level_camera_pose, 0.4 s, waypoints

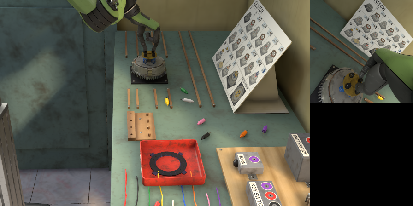R 1 693 1514, 5 99 -12, 100 -5 -1, 6, tips 14 31 125, 16 62 126, 6 44 67, -10 40 61. Base. Camera 814, 2 53 85, 100 -3 0
R500673629505599488600495499006t500500500i500500500m500500500r500500500 B500500500

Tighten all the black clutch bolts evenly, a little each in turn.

R504675626525594477576495565007t501500500i499500500m500500506r500500504
